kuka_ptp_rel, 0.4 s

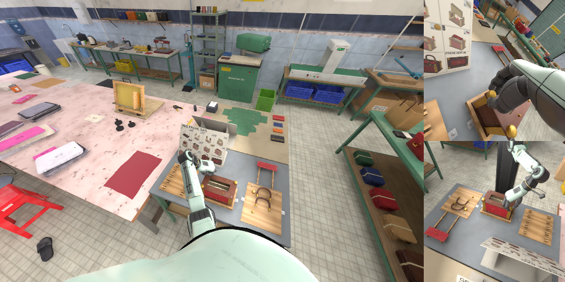R joints -41 23 73 -37 -97 90, 576 264 154, 0 1 -100, 59 -81 0, 17, tips 19 37 148, 31 73 149, 8 73 149, -13 48 79. Torso joints 837. Base. Head 23 46. Camera 103 30 1011, 64 27 -72, 39 -92 0

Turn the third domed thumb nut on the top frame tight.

PTP_REL {A1 1.53, A2 11.64, A3 -19.51, A4 6.63, A5 -10.30, A6 29.96}
GRIP(0.4)
SET_thumb({thumb_x 2.4, thumb_y 9.5, thumb_z -3.0})
SET_index({index_x -1.1, index_y -4.6, index_z -1.8})
SET_middle({middle_x -0.2, middle_y -5.4, middle_z -2.1})
SET_ring({ring_x 0.0, ring_y 0.1, ring_z -3.1})
